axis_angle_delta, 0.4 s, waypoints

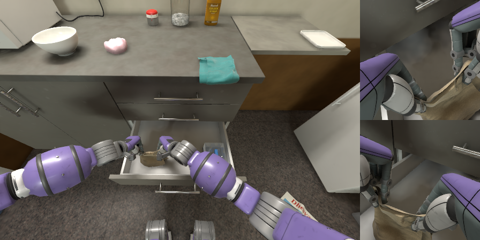R 438 103 575, -13 43 -89, 98 22 -3, 0, tips 14 40 126, 16 54 126, 6 45 63, -11 43 56. L 437 188 574, -10 -18 -98, -99 9 9, 0, tips 10 -39 125, 17 -52 126, 6 -45 63, -10 -43 56. Base. Head 0 54. Camera 187 0 1192, 58 0 -81, 0 -100 0

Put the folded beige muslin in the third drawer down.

right position: 4.0 0.0 -3.6; rotation: 0.01 1.00 0.00 9.2; thumb: 0.3 2.7 -1.0; index: 0.5 -2.5 -1.1; middle: 0.0 0.0 0.1; ring: 0.0 -0.1 0.0
left position: 4.0 0.0 -3.7; rotation: 0.00 1.00 0.00 9.1; thumb: 0.7 -2.3 -0.9; index: 0.4 2.3 -1.0; middle: 0.0 0.1 0.1; ring: 0.0 0.0 0.0
base: 0.0 0.0 0.0
head: 0.0 -0.1
